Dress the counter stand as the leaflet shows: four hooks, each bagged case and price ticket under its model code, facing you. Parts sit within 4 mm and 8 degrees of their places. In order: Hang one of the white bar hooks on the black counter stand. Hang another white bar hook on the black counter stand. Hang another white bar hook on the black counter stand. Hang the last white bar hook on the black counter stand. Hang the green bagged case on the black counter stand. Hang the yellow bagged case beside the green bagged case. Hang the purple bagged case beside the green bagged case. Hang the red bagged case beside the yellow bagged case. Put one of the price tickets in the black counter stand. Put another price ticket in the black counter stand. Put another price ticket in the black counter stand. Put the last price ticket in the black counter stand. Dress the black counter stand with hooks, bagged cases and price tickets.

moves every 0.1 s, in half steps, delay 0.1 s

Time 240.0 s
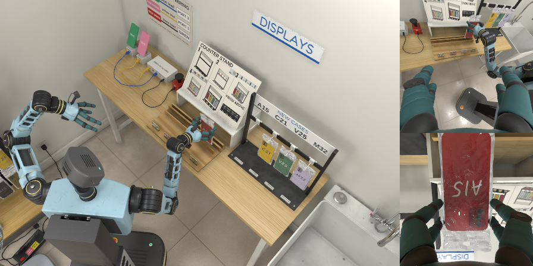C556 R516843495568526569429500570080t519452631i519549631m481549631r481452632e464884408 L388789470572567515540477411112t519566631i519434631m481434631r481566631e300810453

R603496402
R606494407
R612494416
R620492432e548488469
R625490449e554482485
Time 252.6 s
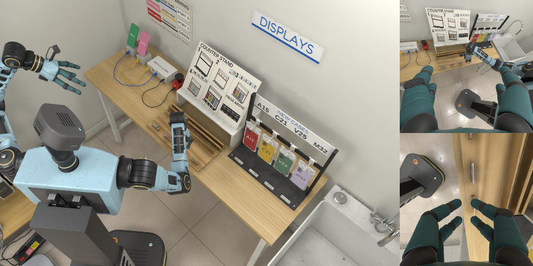C556 R483861476509599491579499562015t519484631i519515631m481516631r481484631e481820405 L388729470572567515540477411112t519566631i519434631m481434631r481566631e300750453

R490514477486524492500e502496511
hold
hold
R500500497
hold
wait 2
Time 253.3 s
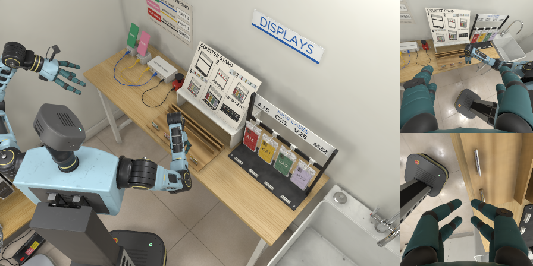C556 R481863472511598481587500550015t519484631i519515631m481516631r481484631e482819406 L388729470572567515540477411112t519566631i519434631m481434631r481566631e300750453

hold
B499499501
B496492507
B491480517
B485466529
B479455538
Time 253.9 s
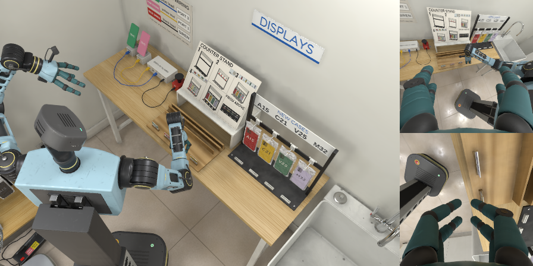C556 R482863473512598482585500553015t519484631i519515631m481516631r481484631e484819406 L388729468572567517543477413112t519566631i519434631m481434631r481566631e302750449

B476447545
B474442548
B475442548
B476446545
B480455539
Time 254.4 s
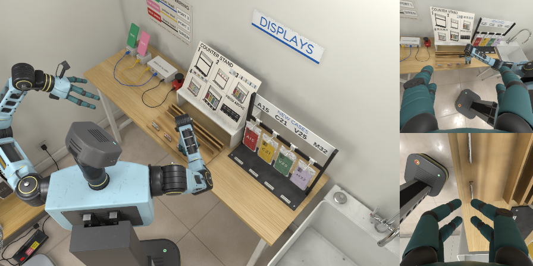C556 R494863471514598484575500566015t519484631i519515631m481516631r481484631e504819407 L403728450568567529556478420112t519566631i519434631m481434631r481566631e317750421

B484465530
B490478519
hold
hold
hold
